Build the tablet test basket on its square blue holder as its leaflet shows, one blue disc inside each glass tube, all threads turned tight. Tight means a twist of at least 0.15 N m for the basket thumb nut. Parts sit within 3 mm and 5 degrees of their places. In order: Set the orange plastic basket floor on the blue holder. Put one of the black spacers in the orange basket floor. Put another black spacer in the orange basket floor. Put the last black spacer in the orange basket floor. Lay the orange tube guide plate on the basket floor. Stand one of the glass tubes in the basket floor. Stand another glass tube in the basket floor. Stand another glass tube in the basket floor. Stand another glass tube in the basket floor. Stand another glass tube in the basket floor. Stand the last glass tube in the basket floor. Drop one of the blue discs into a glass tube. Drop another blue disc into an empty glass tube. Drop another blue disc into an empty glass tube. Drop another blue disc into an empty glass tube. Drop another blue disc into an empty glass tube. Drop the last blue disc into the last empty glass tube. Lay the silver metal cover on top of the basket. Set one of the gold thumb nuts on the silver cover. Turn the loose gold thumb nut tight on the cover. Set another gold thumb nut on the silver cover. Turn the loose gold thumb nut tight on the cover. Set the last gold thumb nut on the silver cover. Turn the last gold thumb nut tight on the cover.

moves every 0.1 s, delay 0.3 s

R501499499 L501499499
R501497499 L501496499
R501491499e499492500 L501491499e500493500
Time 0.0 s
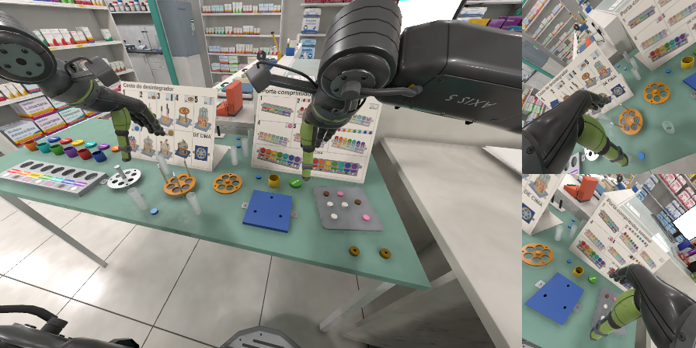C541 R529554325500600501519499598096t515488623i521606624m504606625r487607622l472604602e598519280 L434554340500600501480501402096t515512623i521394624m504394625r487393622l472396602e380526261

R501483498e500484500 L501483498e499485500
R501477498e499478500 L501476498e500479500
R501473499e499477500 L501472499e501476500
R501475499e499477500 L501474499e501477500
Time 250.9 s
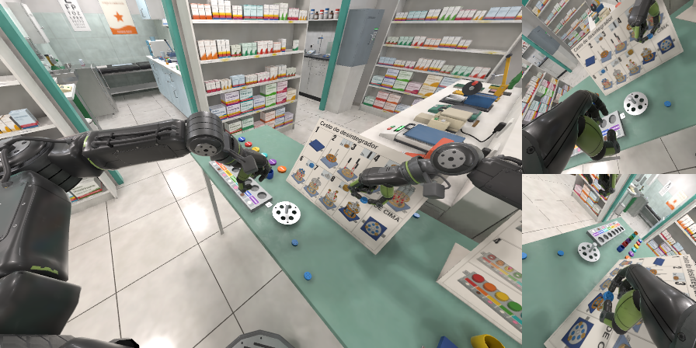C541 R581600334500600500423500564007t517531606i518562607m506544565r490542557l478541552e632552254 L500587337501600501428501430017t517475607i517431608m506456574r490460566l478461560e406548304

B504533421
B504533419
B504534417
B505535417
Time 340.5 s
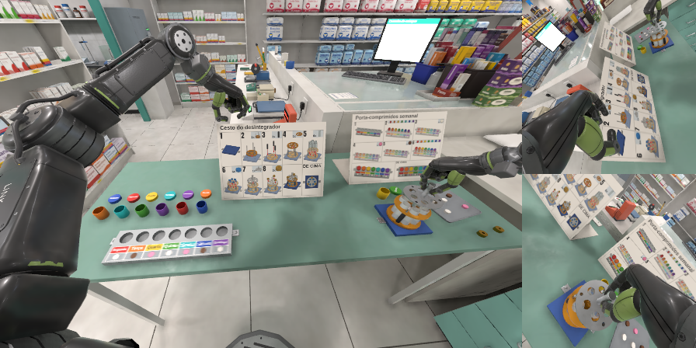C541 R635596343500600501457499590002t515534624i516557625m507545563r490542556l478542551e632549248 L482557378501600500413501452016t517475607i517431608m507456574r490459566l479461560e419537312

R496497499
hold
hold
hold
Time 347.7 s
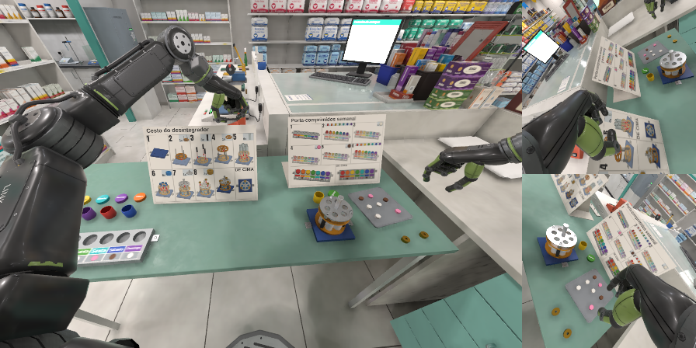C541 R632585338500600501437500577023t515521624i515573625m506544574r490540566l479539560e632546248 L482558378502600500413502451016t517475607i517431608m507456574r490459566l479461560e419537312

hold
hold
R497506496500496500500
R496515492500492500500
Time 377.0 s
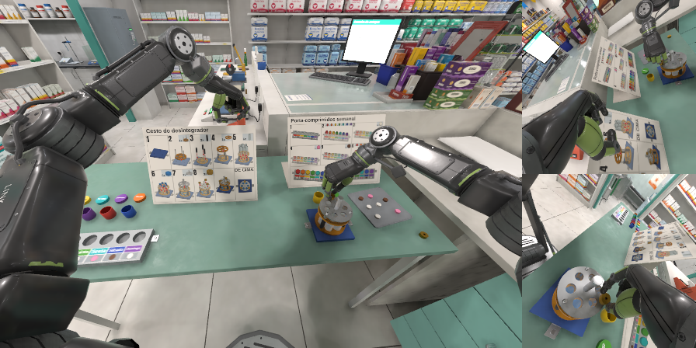C541 R565609349500600501400500493001t502535624i527558625m507545570r490542562l479541556e608556281 L482558378502600500413501452016t517475607i517431608m507456574r490459566l479461560e419537312

Rt511507497i494494497
Rt510508497i495493497
Rt509509497i497492497
Rt504500500i497501500
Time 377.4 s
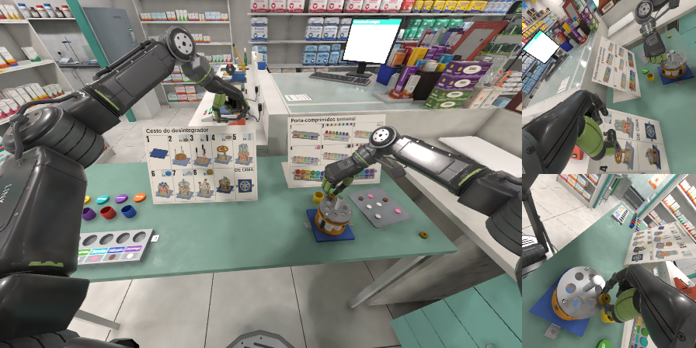C542 R565609349500600501400500493006t508532624i522562625m507545570r490542562l479541556e608556281 L482558378502600500413501452016t517475607i517431608m507456574r490459566l479461560e419537311

Rt502497500i498503500
Rt501495500i499505500
Rt499496500i502504500
Rt493499500i507502500
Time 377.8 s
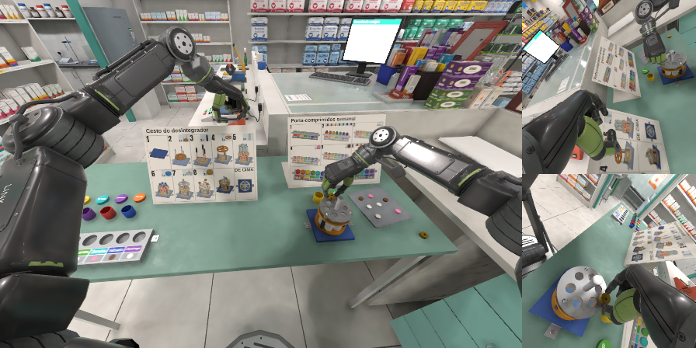C542 R565609349500600501400500493010t514530624i516564625m507545570r490542562l479541556e608556281 L482558378502600500413501452016t517475607i517431608m507456574r490459566l479461560e419537311

Rt488503500i512497500
Rt486507500i513494500
Rt491508500i508493500
Rt499509499i501492499
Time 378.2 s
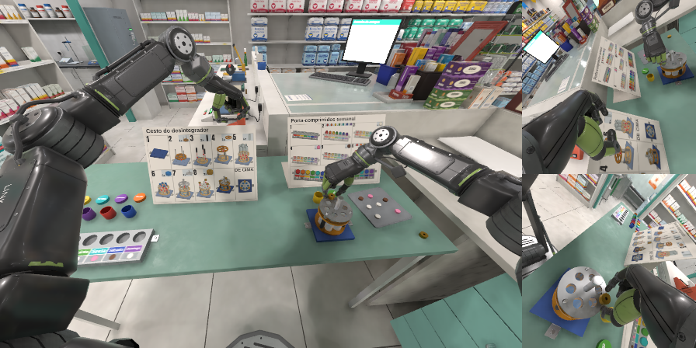C541 R565609349500600501400500493016t510526624i520568625m507545570r490542562l479541556e608556281 L482558378502600500413501452016t517475607i517431608m507456574r490459566l479461560e419537312

Rt506510499i496490498
Rt508510499i494490498
Rt508506500i495494499
Rt509505499i496495498
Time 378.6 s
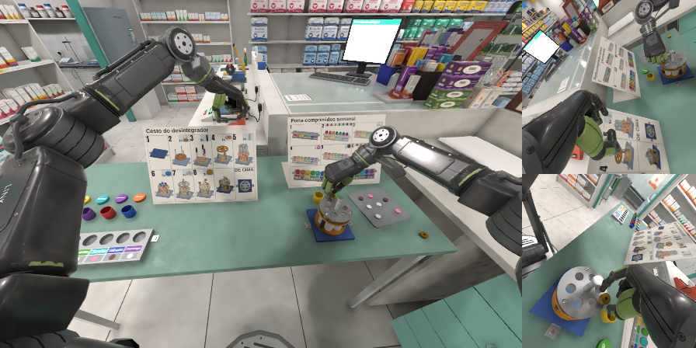C541 R565609349500600501400500493002t501535624i529559624m507545570r490542562l479541556e608556281 L482558378502600500413501452016t517475607i517431608m507456574r490459566l479461560e419537312

Ri496495498
Rt510505498i496495497
Rt510506498i494495497
Rt511506498i494494497
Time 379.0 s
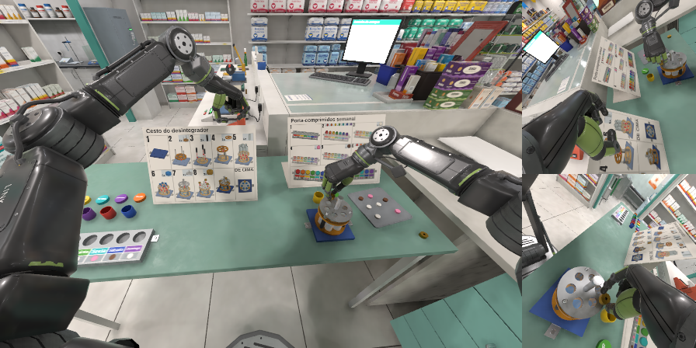C541 R565609349500600501400500493002t503535624i526558625m507545570r490542562l479541556e608556281 L482558378502600500413501452016t517475607i517431608m507456574r490459566l479461560e419537312

Rt511507497i494493497
Rt510509497i496492497
hold
Rt503499500i498502500
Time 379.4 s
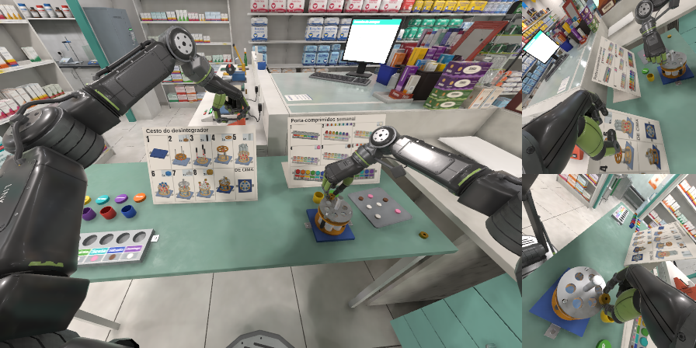C541 R565609349500600501400500493007t509531624i520562625m507545570r490542562l479541556e608556281 L482558378502600500413501452016t517475607i517431608m507456574r490459566l479461560e419537311

Rt501496500i499505500
R500499498t500495500i500505500
Rt496497500i505503500
Rt490501500i510499500
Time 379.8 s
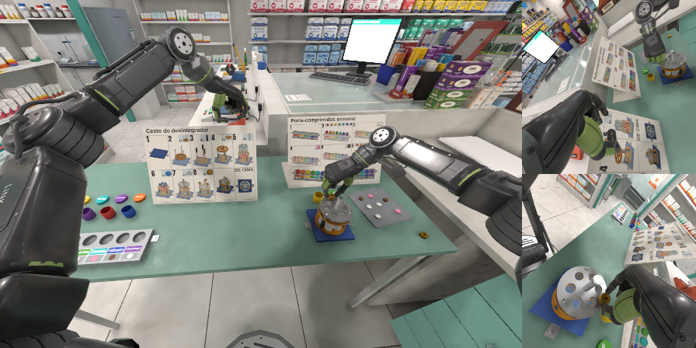C542 R565609349500600501400500493010t514529624i515564625m507545570r490542562l479541556e608556281 L482558378502600500413501452016t517475607i517431608m507456574r490459566l479461560e419537311

Rt486506500i513495500
Rt488507500i511493500
Rt496508500i505493500
Rt504509499i498491498
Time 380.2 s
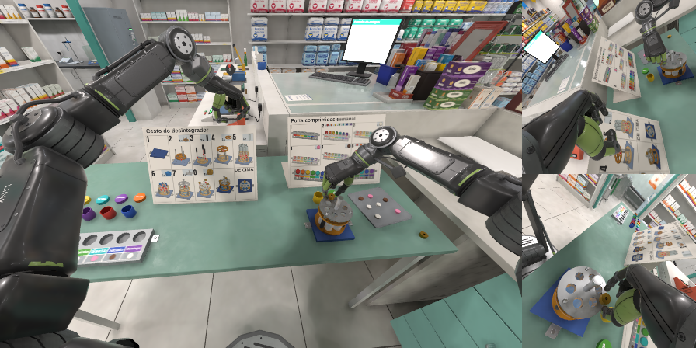C541 R565609349500600501400500493014t507527624i523567625m507545570r490542562l479541556e608556281 L482558378502600500413501452016t517475607i517431608m507456574r490459566l479461560e419537312

Rt508511499i494490498
Rt509506499
Ri496494498
Rt508505499i495495498
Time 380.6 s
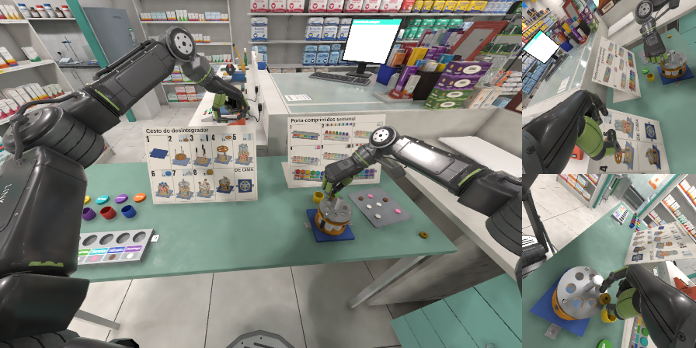C541 R565609349500600501400500493000t501536624i529558624m507545570r490542562l479541556e608556281 L482558378502600500413501452016t517475607i517431608m507456574r490459566l479461560e419537312

Rt509505499
Rt510506498i494495497
Rt511506498i495495497
Rt511507497i494494497
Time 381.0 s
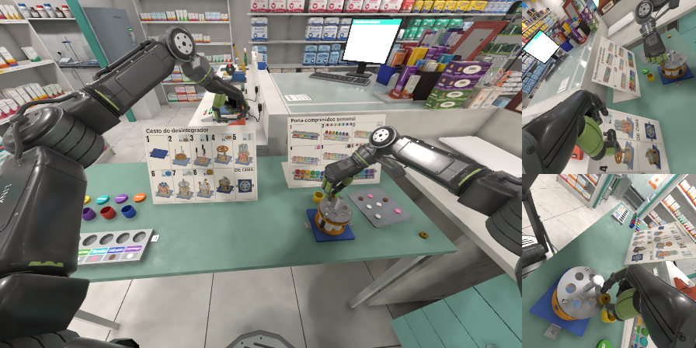C541 R565609349500600501400500493002t504534624i526559625m507545570r490542562l479541556e608556281 L482558378502600500413501452016t517475607i517431608m507456574r490459566l479461560e419537312

Rt510508497i495493497
Rt508509497
Rt503499500i497501500
Rt502497500i499504500
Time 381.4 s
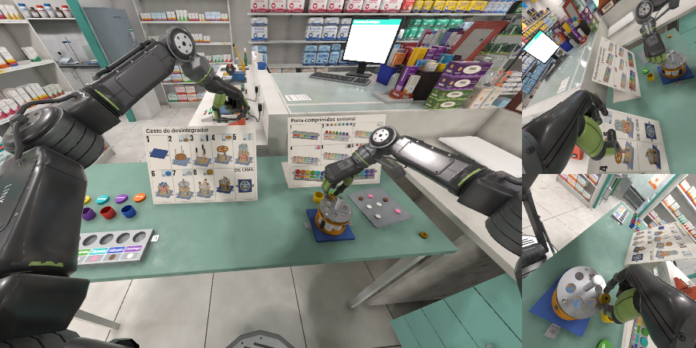C542 R565610349500600501400500493008t511531624i519563625m507545570r490542562l479541556e608556281 L482558378502600500413501452016t517475607i517431608m507456574r490459566l479461560e419537311

Rt501495500i499505500
Rt498497500i503504500
Rt492500500i508501500
Rt487504500i513496500
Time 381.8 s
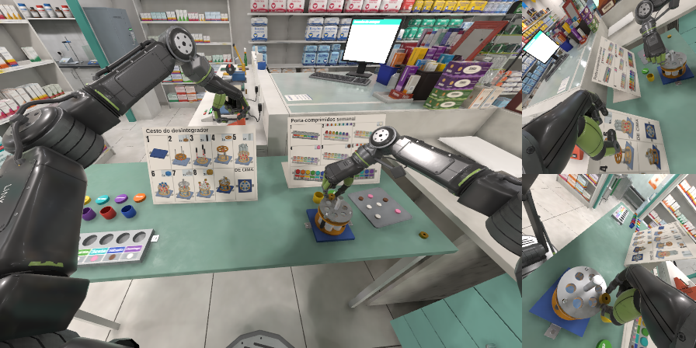C541 R565609349500600501400500493012t515528624i515565625m507545570r490542562l479541556e608556281 L482558378502600500413501452016t517475607i517431608m507456574r490459566l479461560e419537311

Rt486507500i512493500
Rt492508500i507493500
Rt501509499i500492499
Rt507510499i495490498
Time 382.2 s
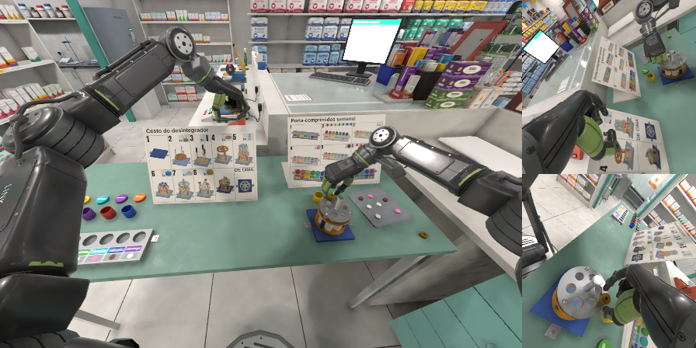C541 R565609349500600501400500493012t505528624i526566625m507545570r490542562l479541556e608556281 L482558378502600500413501452016t517475607i517431608m507456574r490459566l479461560e419537312

Rt508510499i494490498
Rt508505500i496494499
Rt509505499i496495498
Ri495495497
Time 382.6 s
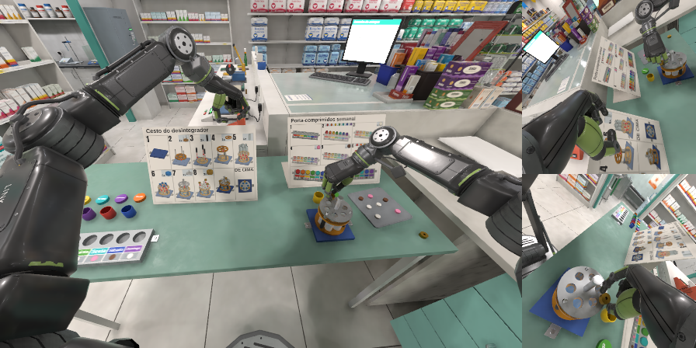C541 R565609349500600501400500493000t502536623i528558624m507545570r490542562l479541556e608556281 L482558378502600500413501452016t517475607i517431608m507456574r490459566l479461560e419537312

Rt510505498i495495497
Rt511506498i495494497
Rt511507497i494494497
Rt511508497
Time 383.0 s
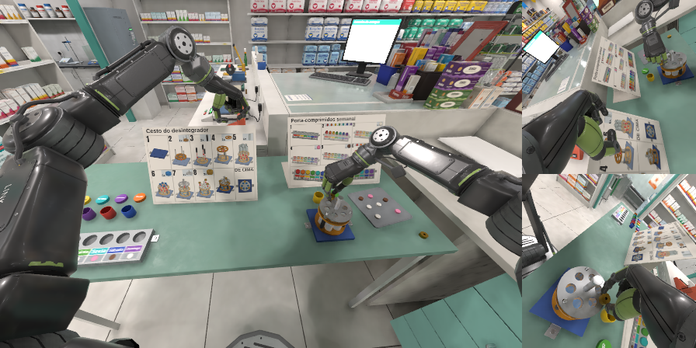C541 R565609349500600501400500493003t504534624i525560625m507545570r490542562l479541556e608556281 L482558378502600500413501452016t517475607i517431608m507456574r490459566l479461560e419537312

Rt510509497i496492497
hold
Rt503498500i498503500
Rt501495500i499505500
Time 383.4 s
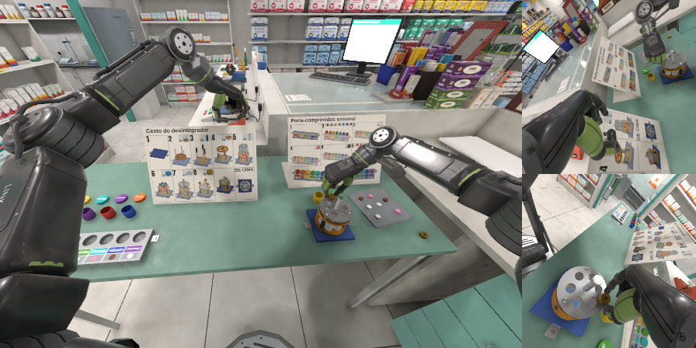C542 R565609349500600501400500493008t512531623i518563625m507545570r490542562l479541556e608556281 L482558378502600500413501452016t517475607i517431608m507456574r490459566l479461560e419537311

Rt500495500i501505500
Rt494498500i505503500
Rt489502500i511498500
Rt486506500i513494500
